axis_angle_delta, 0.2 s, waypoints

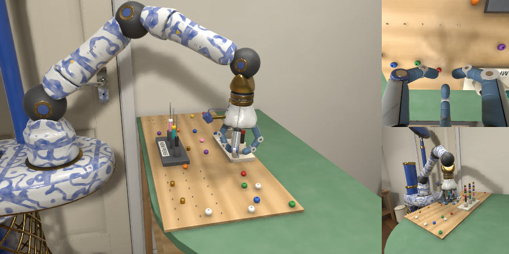R 568 -181 67, -1 0 -100, 49 87 -1, 30, tips 0 -23 133, 20 11 133, -20 12 132. Base. Camera 275 -876 446, 21 90 -37, 97 -22 1

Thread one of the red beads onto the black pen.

position: 1.6 -1.8 -3.2; rotation: -0.26 -0.96 -0.05 0.7; gripper: 2.9; thumb: 0.0 0.1 0.0; index: -0.1 -0.1 0.0; middle: 0.1 -0.1 0.0
base: 0.0 0.1 0.0
